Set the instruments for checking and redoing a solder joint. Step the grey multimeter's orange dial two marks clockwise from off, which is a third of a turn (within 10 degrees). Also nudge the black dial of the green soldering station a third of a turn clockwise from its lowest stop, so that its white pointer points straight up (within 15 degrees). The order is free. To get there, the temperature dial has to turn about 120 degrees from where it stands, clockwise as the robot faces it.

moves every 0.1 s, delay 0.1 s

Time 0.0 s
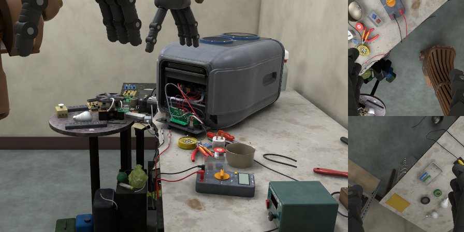C519 R472516374500600500567500575126t500425645i523574647m500574647r477574647e396487402 L500536500500600500433500425126t500576645i523426647m500426647r477426647e449474569

hold
R500497500e500497500 L500497500
R500490500e500491500 L500491500e500491500
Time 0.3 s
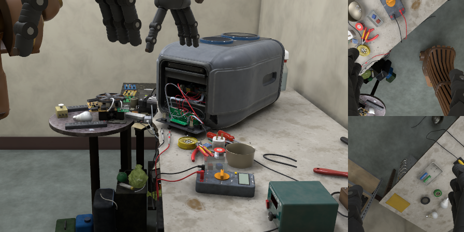C519 R472515374500600500567500575126t500425645i523574647m500574647r477574647e396486402 L501535500500600500433500425126t500576645i523426647m500426647r477426647e449474569

R499482500e500483500 L499483500e500483500
R499476500e501484499 L499476500e499478499
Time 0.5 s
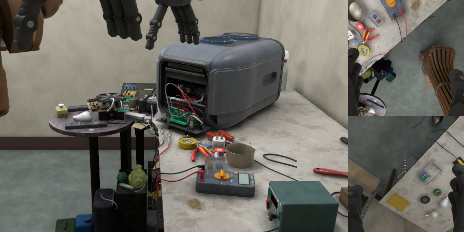C519 R472512374500600500567500575126t500425645i523574647m500574647r477574647e396483402 L501532500500600500434500425126t500576645i523426647m500426647r477426647e449470569

R499472500e501481499 L499472501e498474498
R500475500e500478500 L499474500e498476499
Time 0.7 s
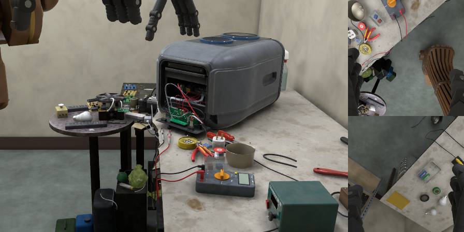C519 R472506375500600500567500575126t500425645i523574647m500574647r477574647e396479401 L500526501500600500434500425126t500576645i523426647m500426647r477426647e448465569

R500477500e500477500 L500477500e499477500
R501478500e500478500 L500479500e500479500
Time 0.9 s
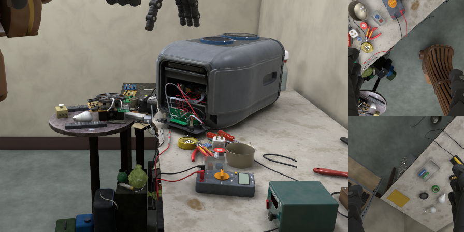C519 R472501375500600500567500575126t500425645i523574647m500574647r477574647e396474401 L500520500500600500434500425126t500576645i523426647m500426647r477426647e448459569

R501482500e500478500 L500483500e502482502
R500490500e499482501 L500490500e502490502
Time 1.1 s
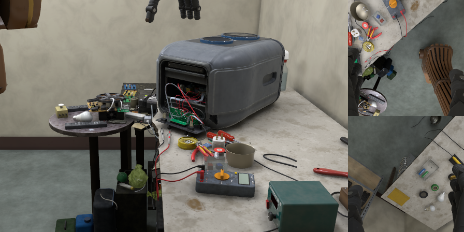C519 R472496374500600500567500575126t500425645i523574647m500574647r477574647e396469401 L500516500500600500433500425126t500576645i523426647m500426647r477426647e449455569

Re499492501 L500497500
hold
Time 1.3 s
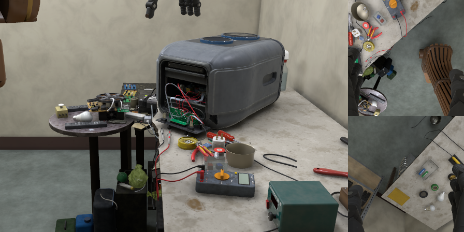C519 R472496374500600500567500575126t500425645i523574647m500574647r477574647e396467402 L500516500500600500433500425126t500576645i523426647m500426647r477426647e449454569

hold
hold
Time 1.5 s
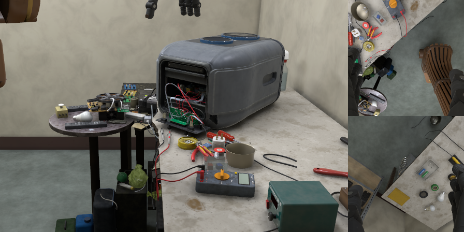C519 R472496375500600500567500575126t500425645i523574647m500574647r477574647e396467402 L501516500500600500433500425126t500576645i523426647m500426647r477426647e449454569

R499499500 L500500500499499500500t500499500i500501500m500501500r500501500
L504504495496496502500t500491500i500509500m500509500r500509500
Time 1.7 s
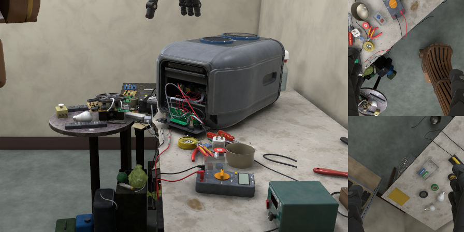C519 R472496374500600500567500575126t500425645i523574647m500574647r477574647e396466402 L501516500500600499434500425126t500575645i523426647m500426647r477426647e449455569

L509509489492492503500t500488500i500512500m500512500r500512500
L514514483487487505500t500489500i500511500m500511500r500511500
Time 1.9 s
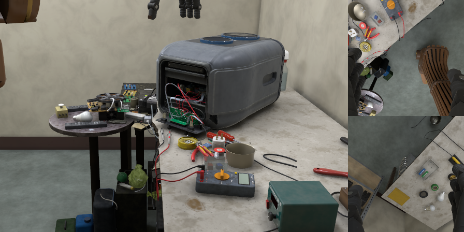C519 R472496375500600500567500575126t500425645i523574647m500574647r477574647e396466402 L502517499498600496437496423121t500570645i523432647m500432647r477432647e450455569

L518518479484484507500t500492500i500511500m500511500r500511500
L520520478483482508500t500493500i500511500m500511500r500511500
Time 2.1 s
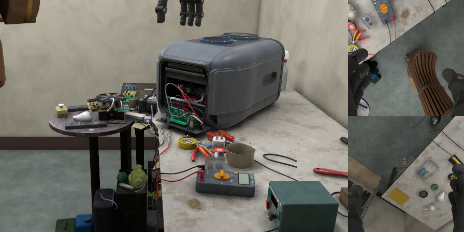C519 R472496374500600500567500575126t500425645i523574647m500574647r477574647e396466402 L505521494495599485446484417107t500564645i523439647m500439647r477439647e452458569

L519520479483482508500t500494500i500511500m500511500r500511500
L518521481483482509500t500494500i500511500m500511500r500511500
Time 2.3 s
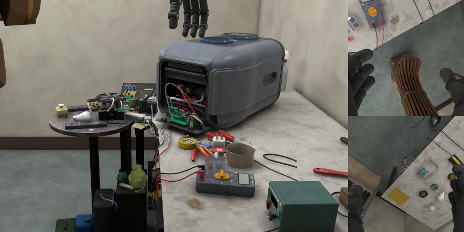C519 R473496374500600500566500575126t500425645i523574647m500574647r477574647e396466402 L510525489491595472459470414096t500560646i523446647m500446647r477446647e456462569

L516521483482482509500t500493499i500511500m500511500r500511500
R498498502 L515522485482483509500t500492499i500511500m500511500r500511500
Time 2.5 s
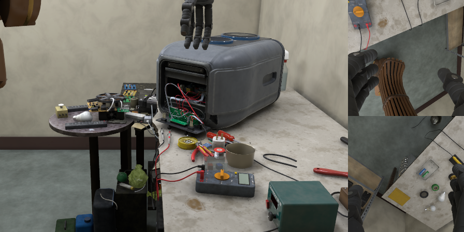C519 R471496374500600500567500574126t500425645i523574647m500574647r477574647e395465402 L514531483488589455477453414084t500556646i523454647m500454647r477454647e461472570

R501499502 L516525485483483509500t500491500i500504500m500504500r500504500
L517527485483483510500t500490500i500504500m500504500r500504500
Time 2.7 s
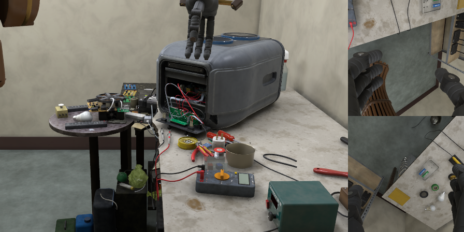C519 R471495374500600500567500575126t500425645i523574647m500574647r477574647e395465402 L516535480488583445488444418076t500552645i523459647m500459647r477459647e462476571

L515527485482483510500t500490500
L512527486482484509500t500499500
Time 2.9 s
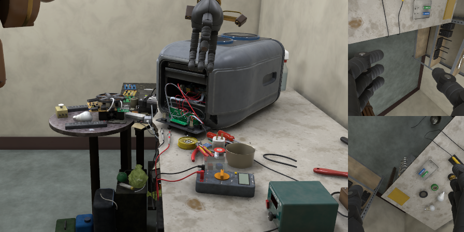C519 R472496374500600500566500575126t500425645i523574647m500574647r477574647e396466402 L520541477490574434504434425069t500547645i523460647m500460647r477460647e464484573

L509527486481484509500t500488499i500509499m500509499r500509499
R497498500 L506527484481485509500t500496500i500501500m500501500r500501500e500537504
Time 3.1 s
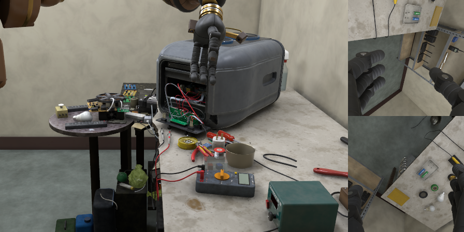C519 R472496375500600500566500575126t500425645i523574647m500574647r477574647e396467402 L523547474493564423517425436066t500545645i523461647m500461647r477461647e464496576

R500500499 L506527483482485509500t500496500i500499500m500499500r500499500e495541504
R501501498 L506527485483484509500e492543505
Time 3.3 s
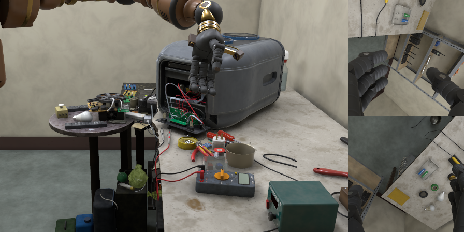C519 R472495375500600500566500575126t500425645i523574647m500574647r477574647e396467402 L524554469500549413533418454058t500540645i523464647m500464647r477464647e463510578

L505526486482483509500
L503524488482483509500
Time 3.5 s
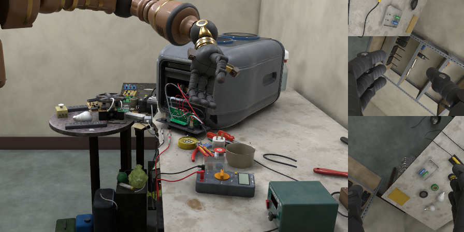C519 R472496374500600500567500575126t500425645i523574647m500574647r477574647e396467402 L525559467506540409541416466060t500540645i523462647m500462647r477462647e462516578

L500521489482483509500
L500519489483482509500
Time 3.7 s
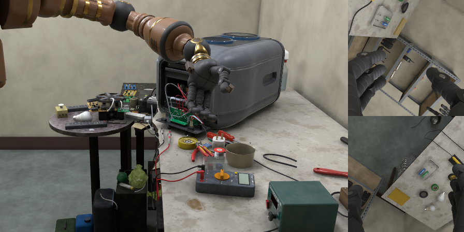C519 R472496374500600500567500575126t500425645i523574647m500574647r477574647e396467402 L526564464515528405551416483060t500540645i523462647m500462647r477462647e459527579

L501519488484482509500
L502518489485481510500
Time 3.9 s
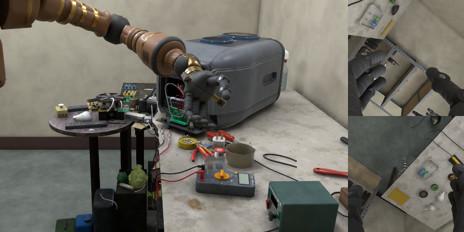C519 R472496375500600500567500575126t500425645i523574647m500574647r477574647e396467402 L527569461529515406559420506060t500540645i523462647m500462647r477462647e452543578

L502516490485481510500
L501515492486481511500
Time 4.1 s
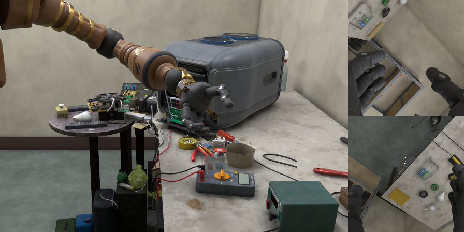C519 R472496374500600500567500575126t500425645i523574647m500574647r477574647e396467401 L527571459539509408563425519060t500540645i523462647m500462647r477462647e449549576

L502514492487481511500
R499499500 L504513493487481512500
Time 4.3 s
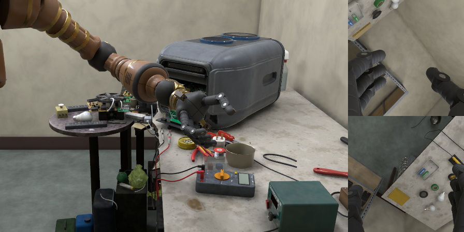C519 R472496374500600500567500575126t500425645i523574647m500574647r477574647e396467401 L528575457551504414565433536060t500540645i523462647m500462647r477462647e444559573

L505513493488481513500
L505514493489481514500
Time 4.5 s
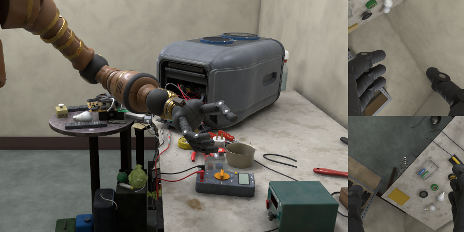C519 R472496374500600500567500575126t500425645i523574647m500574647r477574647e396467402 L530578456565501424564447555060t500540645i523462647m500462647r477462647e435573564

L505516493490482515500
L506517494490482517500
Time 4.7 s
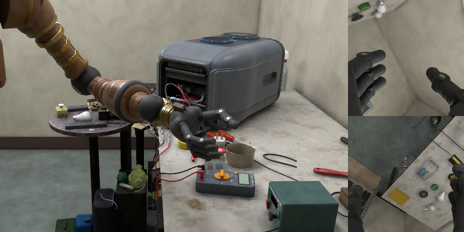C519 R472496374500600500567500575126t500425645i523574647m500574647r477574647e396467402 L531581454573503432562455564060t500540645i523462647m500462647r477462647e432576560

L507517494490483518500
L506518494491483518500
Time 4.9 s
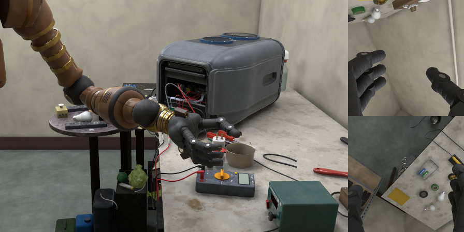C519 R472496374500600500567500575126t500425645i523574647m500574647r477574647e396466402 L533586453582510444557472578060t500540645i523462647m500462647r477462647e427585548

L506519494492484518500
L506520493492485519500
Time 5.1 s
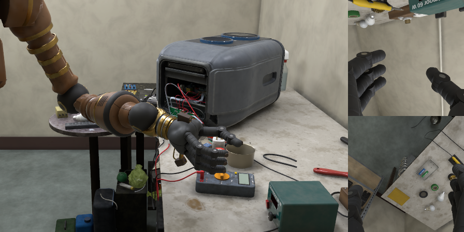C519 R472496374500600500566500575126t500425645i523574647m500574647r477574647e396465402 L534590452586517451551482584060t500540645i523462647m500462647r477462647e425587544

L506521490492485520500
R500500499 L506521488493485521500
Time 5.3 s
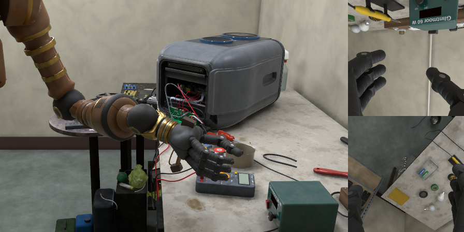C519 R472496375500600500566500575126t500425645i523574647m500574647r477574647e395465402 L536594451588527460543494590060t500540645i523462647m500462647r477462647e424590536

L506521488493486521500
L505520489494486521500
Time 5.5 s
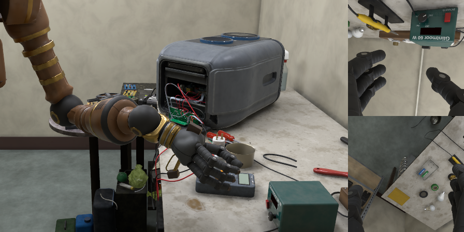C519 R472496374500600500566500575126t500425645i523574647m500574647r477574647e395465402 L537599448586539468533505594060t500540645i523462647m500462647r477462647e425591527

L503518490494486521500
R498498501 L499513491495487518500
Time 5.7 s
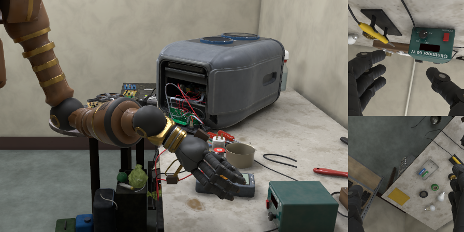C519 R472496374500600500567500574126t500425645i523574647m500574647r477574647e395465402 L538605446582551475521513597060t500540645i523462647m500462647r477462647e427591519

R500498501 L499510493496489515500
L500508494498491512500
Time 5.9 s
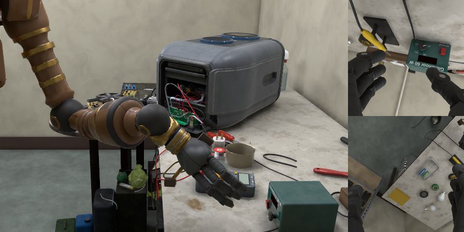C519 R471495374500600500567500575126t500425645i523574647m500574647r477574647e396467402 L537608444576562481508520598060t500540645i523462647m500462647r477462647e430590510

R502502501 L500506495499494509500
L500503498499497505500
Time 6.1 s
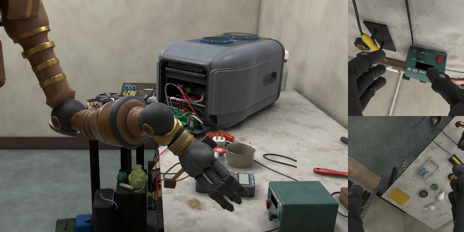C519 R472496374500600500567500575126t500425645i523574647m500574647r477574647e396467401 L537610442572568485502521598060t500540645i523462647m500462647r477462647e432589507

hold
hold
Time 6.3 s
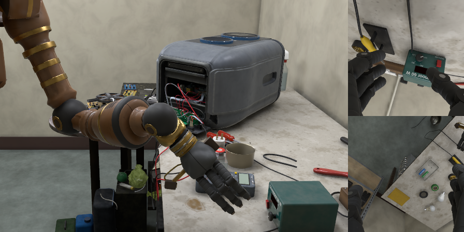C519 R472496374500600500566500575126t500425645i523574647m500574647r477574647e396467402 L537610442571569485500521598060t500540645i523462647m500462647r477462647e432589506

hold
R500500499 L508508501
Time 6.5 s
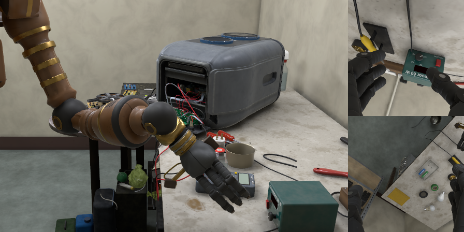C519 R472496375500600500566500575126t500425645i523574647m500574647r477574647e396467402 L537610443571568485500521598060t500540645i523462647m500462647r477462647e433589506

R500500499 L517517503
L523522504500499500500
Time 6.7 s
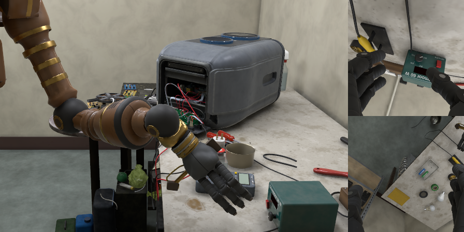C519 R472496374500600500567500575126t500425645i523574647m500574647r477574647e396466402 L541613443571568485500521598060t500540645i523462647m500462647r477462647e435588507

L526524505
L528524504
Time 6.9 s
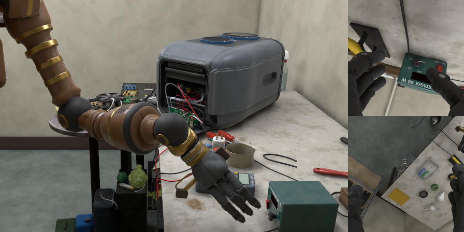C519 R472496375500600500567500575126t500425645i523574647m500574647r477574647e396466402 L547619444571569486499521598060t500540645i523462647m500462647r477462647e438586506

L528523503500499500500
L525518501
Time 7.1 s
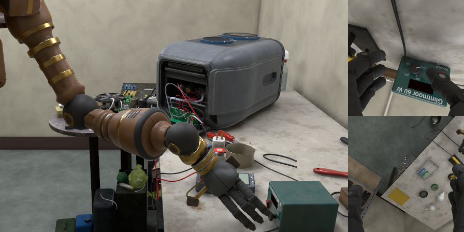C519 R472496375500600500567500575126t500425645i523574647m500574647r477574647e396466402 L551623444571569486499521598060t500540645i523462647m500462647r477462647e440585505

L520511499
L513504497
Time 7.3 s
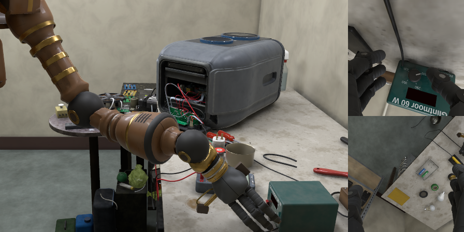C519 R472496374500600500567500575126t500425645i523574647m500574647r477574647e396466402 L557627444571569486498521598060t500540645i523462647m500462647r477462647e444582502

L508498497
L503496496
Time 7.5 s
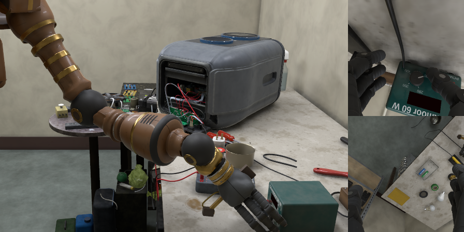C519 R472496374500600500567500575126t500425645i523574647m500574647r477574647e396466402 L560627443572569486498521598060t500540645i523462647m500462647r477462647e447580500

L501497496
L500498497
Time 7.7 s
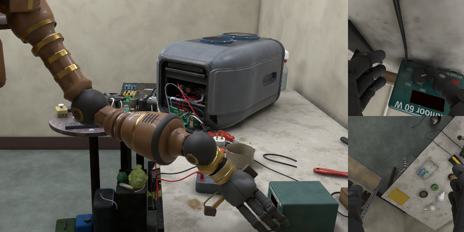C519 R472496374500600500567500575126t500425645i523574647m500574647r477574647e396466402 L560627443571569486499521598060t500540645i523462647m500462647r477462647e448580499

hold
Lt500498499
